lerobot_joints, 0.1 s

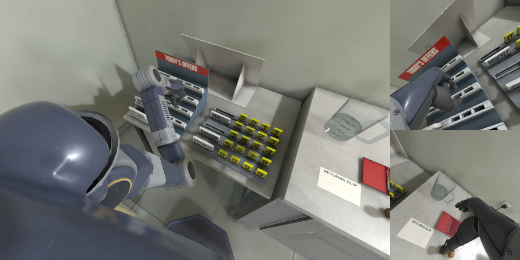R joints 60 69 -48 99 56 -97 17, 516 -338 1120, 0 0 -100, 100 0 0, 96, tips 15 -12 123, 21 106 124, 4 106 125, -13 107 122, -28 104 102. L joints -8 30 50 104 2 -92 -39, 484 370 944, 4 1 -100, -100 -8 -4, 11, tips 15 -29 125, 15 -65 126, 6 -43 72, -10 -41 66, -21 -39 60. Torso joints 621. Base. Head 32 56. Camera 94 37 1471, 48 30 -83, 53 -85 0
{"right_j1.pos": 59.6, "right_j2.pos": 69.0, "right_j3.pos": -48.1, "right_j4.pos": 98.5, "right_j5.pos": 55.9, "right_j6.pos": -97.0, "right_j7.pos": 16.9, "right_grip.pos": 100, "right_thumb_x.pos": 14.9, "right_thumb_y.pos": -12.0, "right_thumb_z.pos": 123.1, "right_index_x.pos": 21.1, "right_index_y.pos": 105.6, "right_index_z.pos": 124.2, "right_middle_x.pos": 3.9, "right_middle_y.pos": 106.3, "right_middle_z.pos": 125.3, "right_ring_x.pos": -12.6, "right_ring_y.pos": 106.7, "right_ring_z.pos": 121.6, "right_little_x.pos": -28.1, "right_little_y.pos": 104.4, "right_little_z.pos": 102.2, "left_j1.pos": -8.2, "left_j2.pos": 29.8, "left_j3.pos": 49.9, "left_j4.pos": 104.0, "left_j5.pos": 1.5, "left_j6.pos": -92.0, "left_j7.pos": -39.2, "left_grip.pos": 11, "left_thumb_x.pos": 14.9, "left_thumb_y.pos": -28.5, "left_thumb_z.pos": 124.8, "left_index_x.pos": 15.3, "left_index_y.pos": -64.8, "left_index_z.pos": 125.7, "left_middle_x.pos": 6.3, "left_middle_y.pos": -43.3, "left_middle_z.pos": 72.4, "left_ring_x.pos": -9.9, "left_ring_y.pos": -40.8, "left_ring_z.pos": 65.9, "left_little_x.pos": -21.4, "left_little_y.pos": -38.8, "left_little_z.pos": 59.5, "t1.pos": 621.1, "forward.pos": 0.0, "left.pos": 0.0, "turn_left.pos": 0.0, "pan.pos": 32.1, "tilt.pos": 55.6}

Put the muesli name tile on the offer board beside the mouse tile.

{"right_j1.pos": 59.6, "right_j2.pos": 69.0, "right_j3.pos": -48.1, "right_j4.pos": 98.5, "right_j5.pos": 55.9, "right_j6.pos": -97.0, "right_j7.pos": 16.9, "right_grip.pos": 100, "right_thumb_x.pos": 14.9, "right_thumb_y.pos": -12.0, "right_thumb_z.pos": 123.1, "right_index_x.pos": 21.1, "right_index_y.pos": 105.6, "right_index_z.pos": 124.3, "right_middle_x.pos": 3.9, "right_middle_y.pos": 106.3, "right_middle_z.pos": 125.3, "right_ring_x.pos": -12.6, "right_ring_y.pos": 106.7, "right_ring_z.pos": 121.6, "right_little_x.pos": -28.2, "right_little_y.pos": 104.3, "right_little_z.pos": 102.2, "left_j1.pos": -16.1, "left_j2.pos": 28.6, "left_j3.pos": 47.0, "left_j4.pos": 104.1, "left_j5.pos": -2.5, "left_j6.pos": -89.0, "left_j7.pos": -30.1, "left_grip.pos": 11, "left_thumb_x.pos": 15.0, "left_thumb_y.pos": -28.3, "left_thumb_z.pos": 124.8, "left_index_x.pos": 14.9, "left_index_y.pos": -65.3, "left_index_z.pos": 125.6, "left_middle_x.pos": 6.4, "left_middle_y.pos": -43.4, "left_middle_z.pos": 73.7, "left_ring_x.pos": -9.9, "left_ring_y.pos": -40.8, "left_ring_z.pos": 66.1, "left_little_x.pos": -20.8, "left_little_y.pos": -38.9, "left_little_z.pos": 58.9, "t1.pos": 621.0, "forward.pos": 0.1, "left.pos": 0.0, "turn_left.pos": 0.0, "pan.pos": 32.0, "tilt.pos": 55.6}
